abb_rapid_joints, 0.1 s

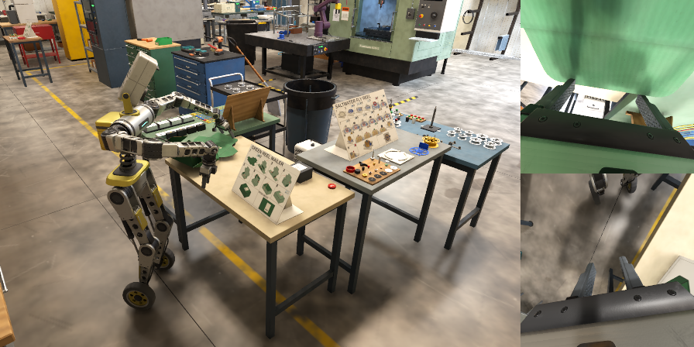R joints 97 30 -109 80 108 -83 50, 476 -159 176, -20 1 -98, 7 100 0, 44. L joints 63 83 -91 64 79 -41 45, 391 708 87, 28 38 -88, -80 60 0, 110. Torso joints 469. Base. Camera 989 -1715 1120, -13 87 -48, 99 14 0
T_ROB_R: MoveAbsJ [96.7,30.1,-109.0,80.0,107.9,-83.4,50.2], vmax, fine, tool0;
T_ROB_R: g_MoveTo 43.7;
T_ROB_L: MoveAbsJ [63.1,83.1,-91.4,63.6,78.6,-41.2,44.8], vmax, fine, tool0;
T_ROB_L: g_MoveTo 110.0;
Set_torso [469.1];
Set_base [0.0,0.0,0.0];

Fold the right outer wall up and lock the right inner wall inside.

T_ROB_R: MoveAbsJ [96.8,30.2,-109.0,80.1,107.9,-83.4,50.2], vmax, fine, tool0;
T_ROB_L: MoveAbsJ [62.9,85.9,-91.3,66.9,79.3,-40.3,42.1], vmax, fine, tool0;
